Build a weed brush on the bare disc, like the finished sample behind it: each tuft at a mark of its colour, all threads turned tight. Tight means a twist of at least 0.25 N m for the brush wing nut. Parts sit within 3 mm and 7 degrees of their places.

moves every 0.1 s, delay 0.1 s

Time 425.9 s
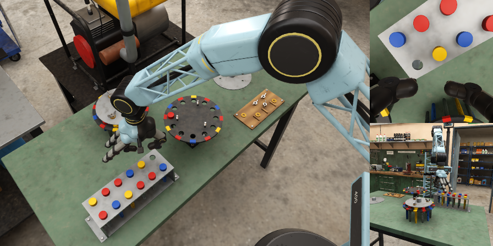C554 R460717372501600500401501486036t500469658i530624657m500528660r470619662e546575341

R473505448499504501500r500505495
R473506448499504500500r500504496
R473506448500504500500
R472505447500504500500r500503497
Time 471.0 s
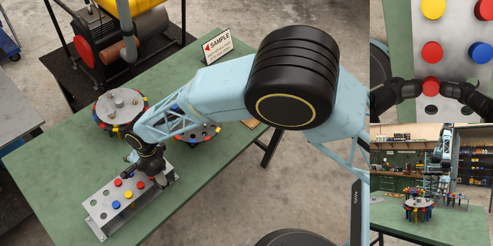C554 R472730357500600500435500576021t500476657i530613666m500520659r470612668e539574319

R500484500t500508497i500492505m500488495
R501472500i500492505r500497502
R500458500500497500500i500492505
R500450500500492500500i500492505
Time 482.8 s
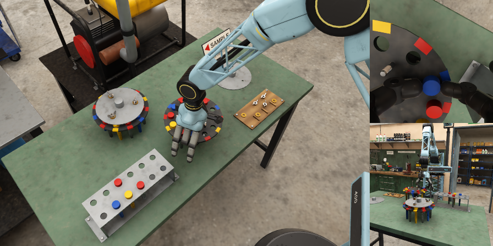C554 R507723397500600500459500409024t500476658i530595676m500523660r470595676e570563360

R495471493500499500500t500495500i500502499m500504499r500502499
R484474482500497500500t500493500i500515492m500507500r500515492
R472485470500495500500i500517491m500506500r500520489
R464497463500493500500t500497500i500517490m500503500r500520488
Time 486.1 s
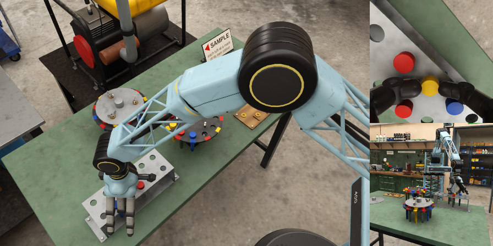C554 R453730340500600500492500400021t500475657i530617663m500519659r470617663e538581334

R500484500i500492506r500492506
R500470501t500508497i500492505m500488494r500492505
R500456500i500492505r500492505
R501448500i500492505r500492505
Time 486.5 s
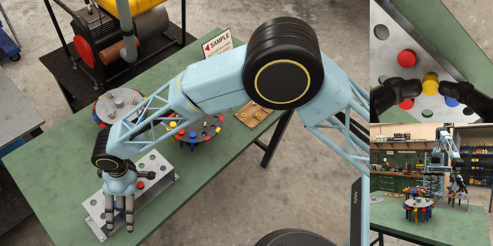C554 R453719340500600500492500400020t500476657i530607670m500519659r470607670e542575333

R501444500i500492505r500492505
R502444501r500492504
R508448507
R516455515
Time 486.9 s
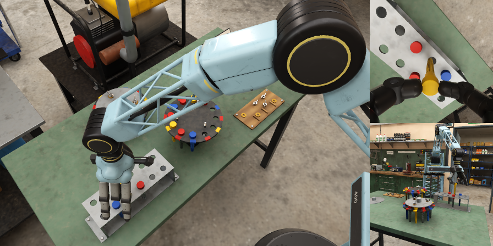C554 R454697341499600500492500400020t500476657i530600675m500519659r470598675e551564331

R528471526r500496501
R537486534
R541497538
R541499539
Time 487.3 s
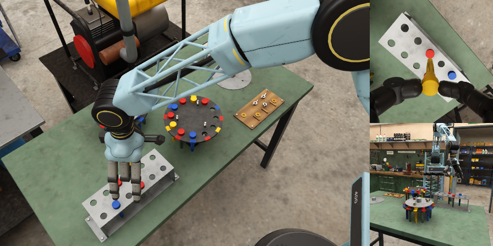C554 R466689351499600500492500400020t500476657i530599675m500519659r470594676e563555336

R541500538
R541500538
R542500538e523489509
R541499538
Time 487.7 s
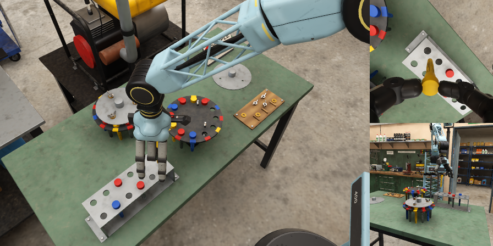C554 R485690369499600500492500400020t500476657i530599675m500519659r470594676e574550341

R541499538
R541500538
R542500538
R541500537
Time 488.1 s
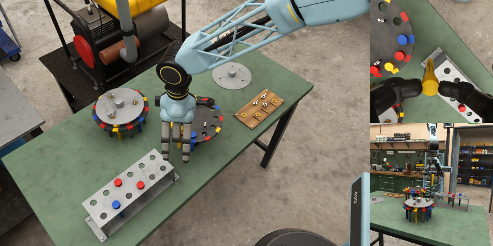C554 R499689382499600500492500400020t500476657i530599675m500519659r470594676e583546345

R541499537
R541500538
R540500537500500499500
R537500535
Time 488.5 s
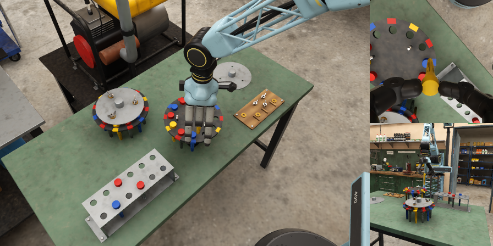C554 R516689397499600500492500400020t500476657i530599675m500519659r470594676e592544350

R529500526
R519500517
R509500508
hold
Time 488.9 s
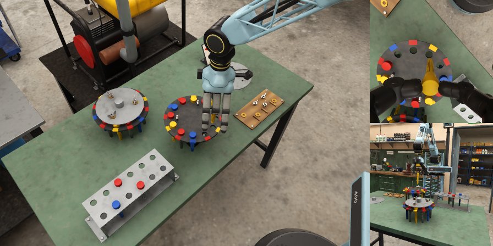C554 R527690407500600499492499400020t500476657i530599675m500519659r470594676e597544353

hold
hold
R499510499
R498522499
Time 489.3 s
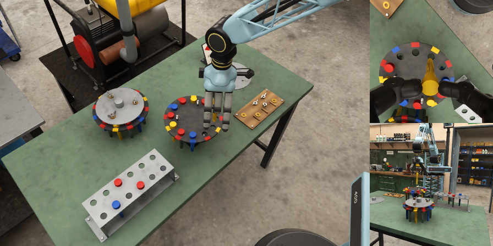C554 R527690407500600500492500400020t500476657i530599675m500519659r470594676e596545353

R498536499
R498543500
R500547500
R500547500
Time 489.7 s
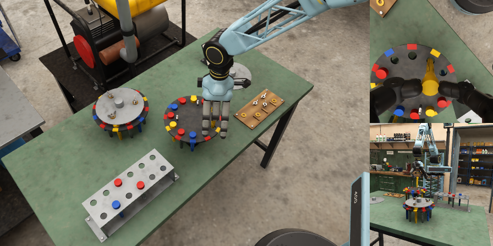C554 R526705407500600499492500400020t500476657i530599675m500519659r470594676e589552361

R500543500
R500537500
R501527500
R501518500
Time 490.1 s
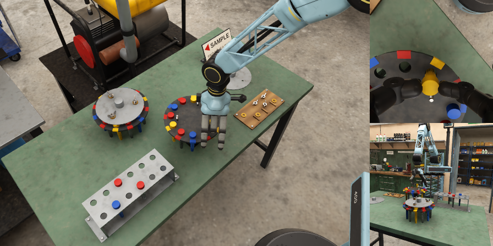C554 R527723407501600500492500400020t500476657i530599675m500519659r470594676e583560367

R500508500
hold
hold
R500499500t500506498m500490496
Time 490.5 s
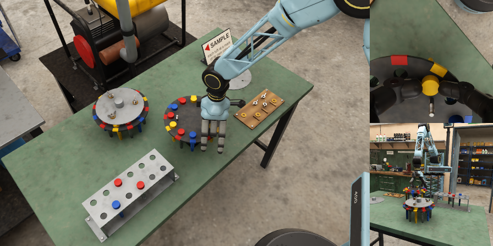C554 R527725407500600500492500400020t500476657i530599675m500519659r470594676e582561368

R500498500t500502500m500496499
R500497500t500499500m500499500
R500494500m500500499
R500482500t500499499m500501499
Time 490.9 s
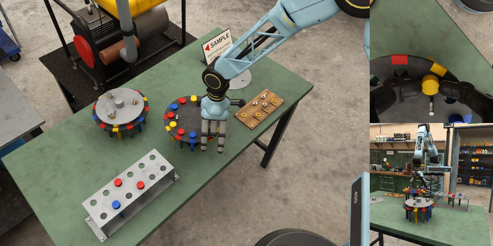C554 R527724407500600500492500400022t500474658i530599675m500520660r470594676e583560367

R498470497t500499499
R486468486t500497499i500503498m500504499r500504498e503483479
R472477473t500493501i500511494m500508500r500512494e490489477
R460490464t500494500i500517489r500516491e480497478
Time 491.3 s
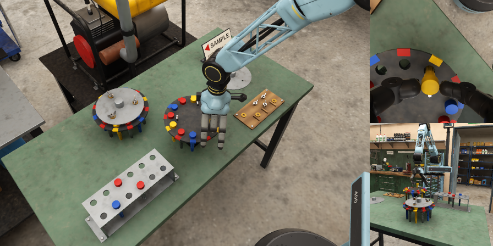C554 R523713403500600500492500400027t500472657i530600674m500522659r470596675e584554360

R456498460t500497501i500518487r500521488e475503481
R456502459e472506481
R456503459t500501500i500509493r500511492
R456507459t500501500r500508494
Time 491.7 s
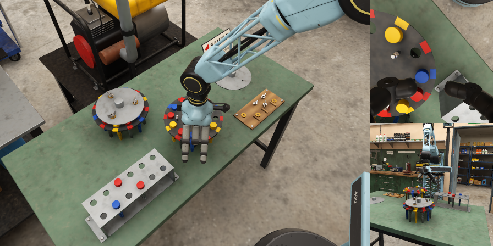C554 R506712388500600500492500400037t500468658i530614666m500529660r470618663e573556352

R456509460i500505496
R456510460i500505496
R456510459i500505496r500502498
R457510459
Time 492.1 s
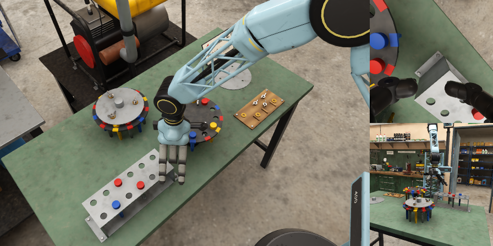C554 R485716370501600500492500400037t500469658i530622660m500529660r470624658e561562346

R457510460
R457510461
R460509463
R469508470
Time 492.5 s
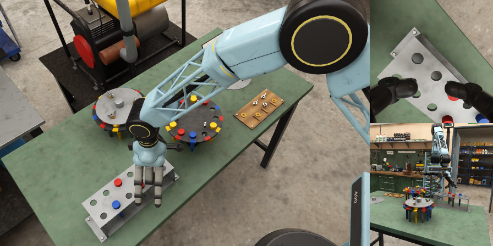C554 R470720356501600500492500400037t500469658i530624657m500529660r470624657e549569338

R479505480
R490502491
hold
hold
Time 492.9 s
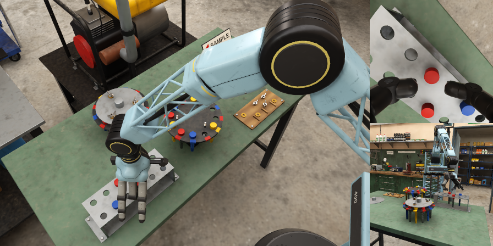C554 R462722349501600500492500400037t500469658i530624657m500529660r470624657e545572336

hold
R501509500
R501517500t500502500m500499500
R500521501t500505500m500495500
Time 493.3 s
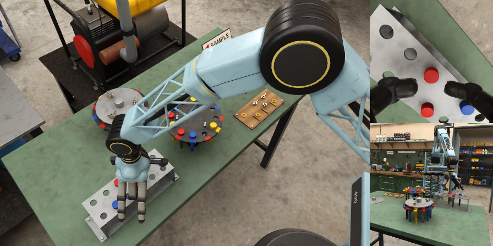C554 R463725348501600500492500400036t500469658i530624657m500529660r470625657e544574336

R499516501t500508500m500492500e493508498
R500509500t500510500m500490500
R501504499t500501499i500499501m500498499r500499501
Rt500502498i500495504m500495497r500494505
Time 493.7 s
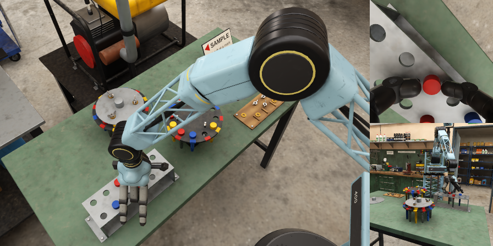C554 R462730349500600500492500400022t500476658i530624657m500522660r470625657e542577336

Rt500504496i500493506m500490494r500493506
Rt500506497i500493506r500492506
Rt500507498i500492506m500489496r500492506
Rt500507498i500492506m500489496r500492506
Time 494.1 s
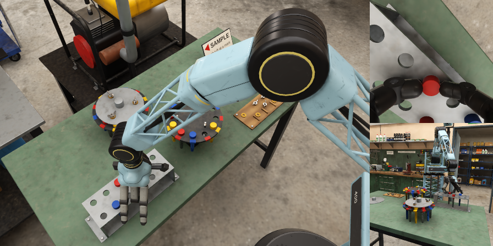C554 R463730349500600500492500400021t500476656i530618663m500520658r470617663e542577336

R500496501i500492506r500492505
R500484500t500508497i500492505m500488495r500492505
R500470500i500492505r500492505
R501456500500497500500r500492505
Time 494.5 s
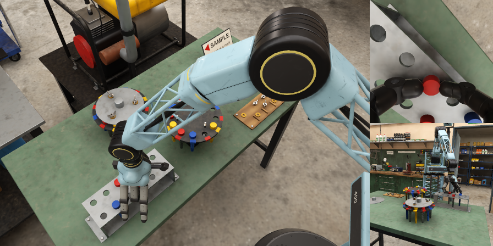C554 R463724349500600500492500400020t500477657i530607671m500521659r470607670e544573335

R500448501500494500500i500494503m500487494r500492505
R500444500500492500500i500495503r500491504
R501444501500491500500
R508448507500489499500i500495502r500495502
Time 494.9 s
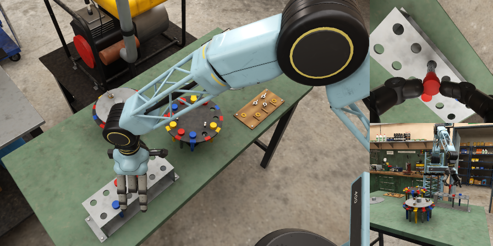C554 R463706349500600500501500400020t500477657i530601674m500521659r470598675e554562334

R516454514500488499500i500498501
R527470525500488499500
R535485533500488500500i500497501
R541497538499488499500i500498501
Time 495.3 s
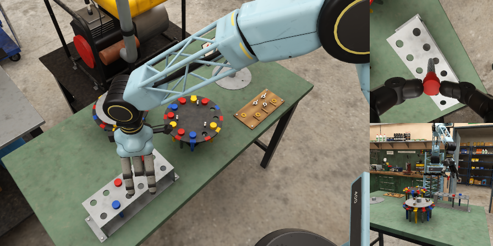C554 R470690356500600501517501402020t500477657i530599675m500521659r470595676e566554338

R541499538499489499500
R541499538500490500500i500498501
R541499537500490500500
R541499537500489500500
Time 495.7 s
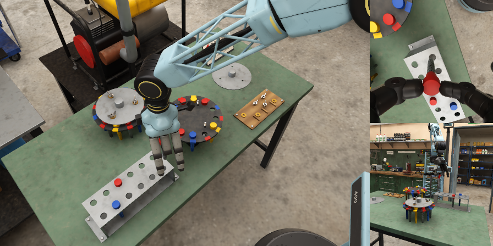C554 R489689373499600500534500406020t500477657i530596676m500521659r470595676e578549345

R541500538500489499500
R541500537500489499500e524493512
R541500537500490499500
R540500536500490500500
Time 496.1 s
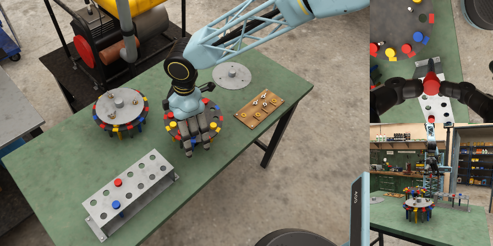C554 R506689388500600500549500413020t500477657i530595677m500521659r470595676e588546351

R537499534500491500500
R529499526500493499500
R518499517500495499500
R508500508
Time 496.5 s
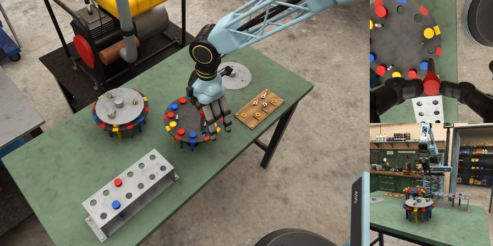C554 R517689398500600500557500418020t500477657i530595677m500521659r470595676e596545355

hold
hold
hold
R499510499
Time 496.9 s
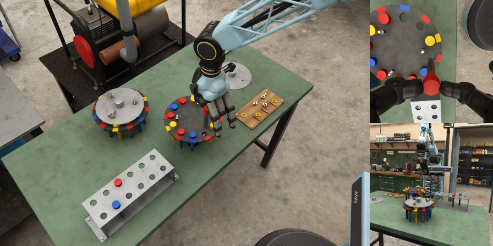C554 R519689399500600500558500419020t500477657i530595677m500521659r470595676e596545355

R499522499
R499536498
R499543499
R500547500
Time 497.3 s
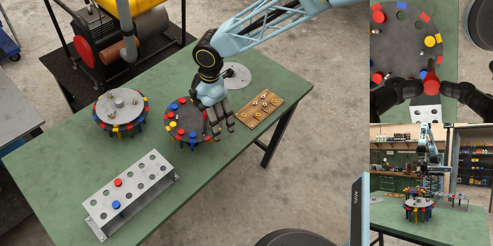C554 R518702399501600500558499419020t500477657i530595677m500521659r470595676e591551360

R500547501
R500543500
R500537500
R500526500
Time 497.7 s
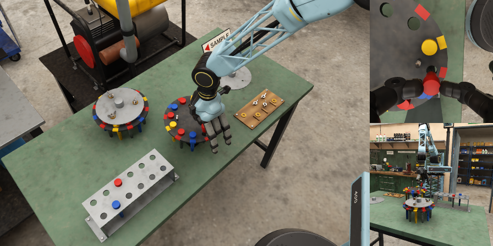C554 R518718399501600499558499419020t500477657i530595677m500521659r470594676e583560367

R500517500
R500508500
hold
hold
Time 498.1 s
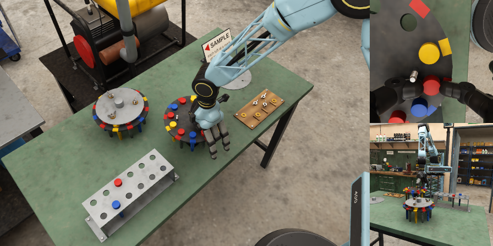C554 R518725399500600500558499419020t500477657i530595677m500521659r470594676e581562369

Rt500506498m500490496
R500498500t500502500m500496499
R500497500t500499500m500500501
R500494500m500501500
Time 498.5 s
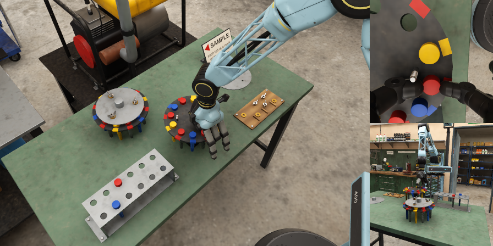C554 R518724399500600500558500419023t500476658i530595677m500522661r470594676e581562369

R500482499t500499499e506489491
R498471498500501501500t500499499m500501498
R489470489500506501500t500497500i500509496m500503499r500509496
R478479479500512500500t500494500i500517491m500506500r500519490
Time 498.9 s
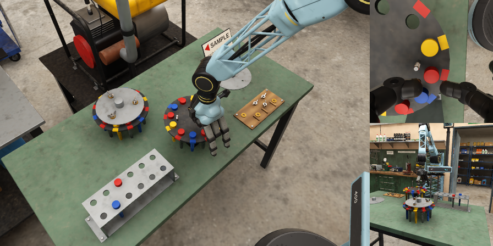C554 R517715398499600500556500417024t500475657i530596676m500523659r470596676e584557364

R467492470500517499500t500494501i500521487r500520489
R464500467500519499500i500518488m500504501r500516489
R465505466500520500500i500514489r500512491
R465505467500519500500i500509492r500509492
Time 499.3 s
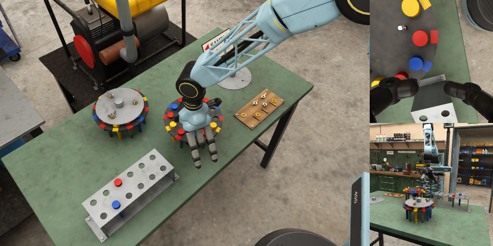C554 R503714385500600500532500405035t500470658i530619662m500528660r470617663e574557355

R464505467500519500500i500506495r500507494
R464505467500519500500
R464505467500519501500r500505496
R465505466500519501500e472509473
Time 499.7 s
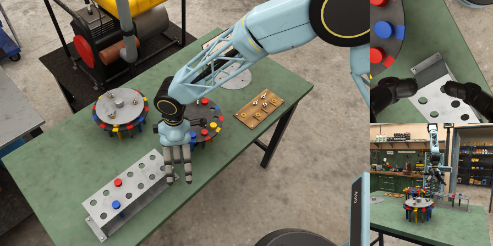C554 R487716370500600500502500400036t500469658i530625657m500528660r470622659e563560346

R465505467500519500500e472511472
R464505466500519500500r500501499
R464505467500519500500
R464505467500519501500
